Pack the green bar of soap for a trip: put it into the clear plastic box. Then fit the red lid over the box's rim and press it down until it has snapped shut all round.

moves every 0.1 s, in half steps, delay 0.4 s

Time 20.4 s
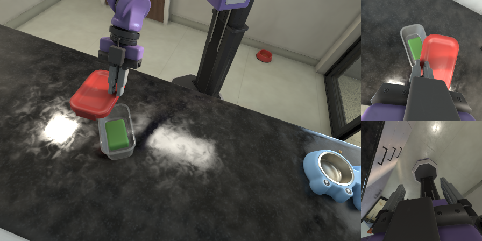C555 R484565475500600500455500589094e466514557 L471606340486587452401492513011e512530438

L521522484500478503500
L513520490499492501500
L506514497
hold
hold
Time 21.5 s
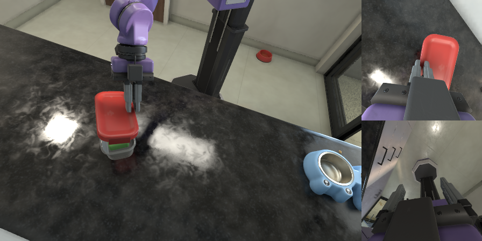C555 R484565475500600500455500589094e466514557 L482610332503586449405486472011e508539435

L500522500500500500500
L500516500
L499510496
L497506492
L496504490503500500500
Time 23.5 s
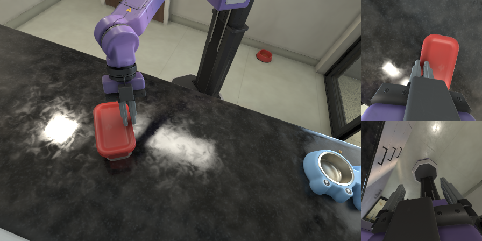C555 R484565475500600500455500589094e466514557 L479620328511593464405500470011e512550419

L499506501501498496500
L499510501503498494500
L500512500501500493500
L500516500
L500518500
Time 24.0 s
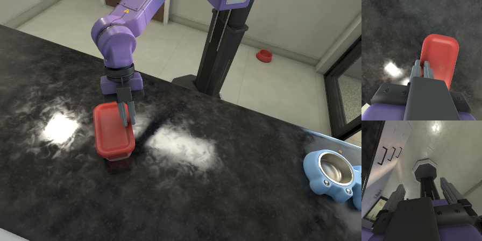C555 R484565475500600500455500589094e466514557 L479620328514592465405503470011e513551418

hold
hold
L500512500501500501500
L500506500
L500498500500500506500
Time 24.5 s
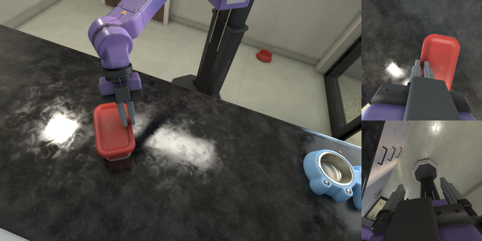C555 R484565476500600500455500589094e466514557 L479621328516592464405505470011e513553417

L500492500500500506500
L500486500499500507500
L499480501
L499482501
L499488501
hold
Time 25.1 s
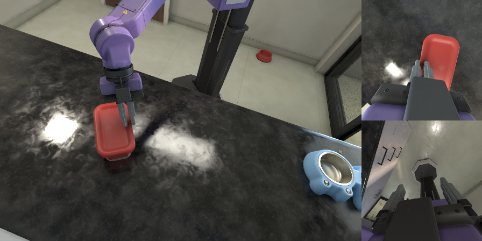C555 R484565475500600500455500589094e466514557 L479621328514592465405503470011e513551419

hold
hold
hold
hold
L501502501
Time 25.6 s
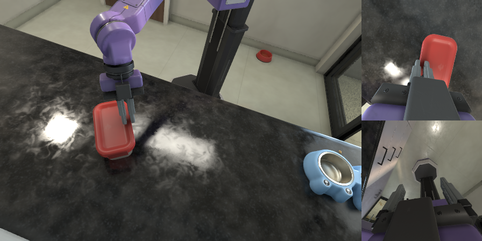C555 R484565475500600500455500589094e466514557 L479618328513592464405502470011e513549419

L500508500
L500512500
L499510501
hold
hold
hold
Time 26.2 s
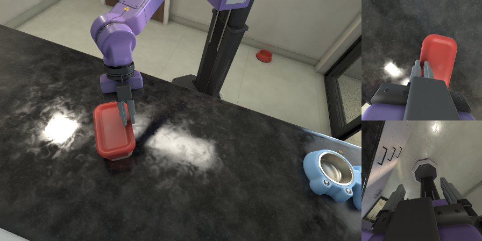C555 R484565475500600500455500589094e466514557 L479620328513592464405501470011e513550419

L500502500
hold
L500502500501500499510
L500500500501500499508
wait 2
L500496500
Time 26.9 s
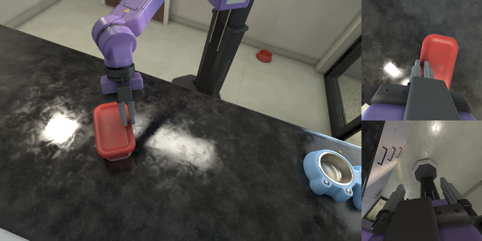C555 R484565475500600500455500589094e466514557 L479620328512592464405501470011e512550419

L500480500
L501462501
L506438506
L511424517500500500520e497452531
L523410531
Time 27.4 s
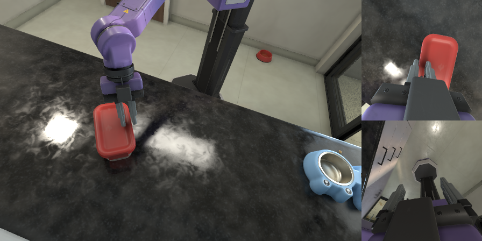C555 R484565475500600500455500589094e466514557 L479620328513593464405502470019e513550419

L534406548500500500520
L546404559
L550410566500500500514
L547424560
L540438551
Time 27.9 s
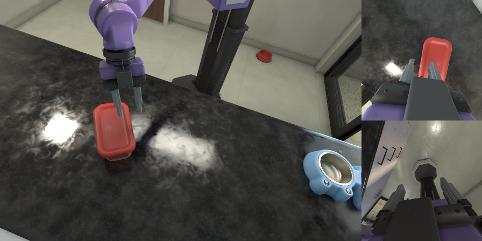C555 R484565475500600500455500589094e466514557 L481606331513593464404502470052e512538426

L527458535
L517472522
L509488511
hold
hold
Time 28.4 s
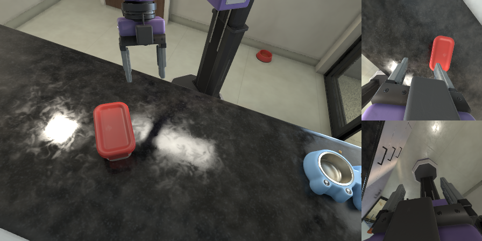C555 R484565475500600500455500589094e466514557 L491588344512592464404501471070e515524442

hold
hold
hold
hold
hold
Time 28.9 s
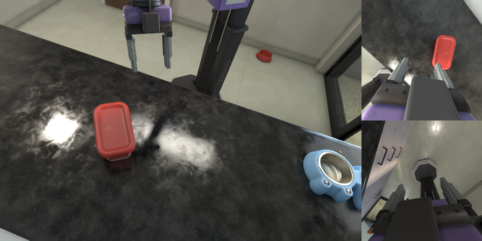C555 R484565475500600500455500589094e466514557 L493586346512592464404501471070e515523443

hold
hold
hold
hold
hold
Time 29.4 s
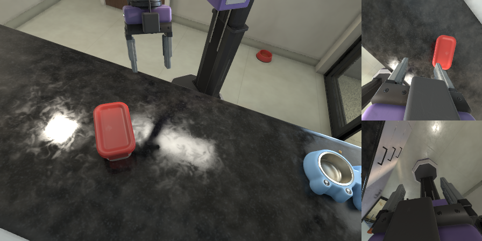C555 R484565475500600500455500589094e466514557 L493586346512593464404501470070e515523443

done
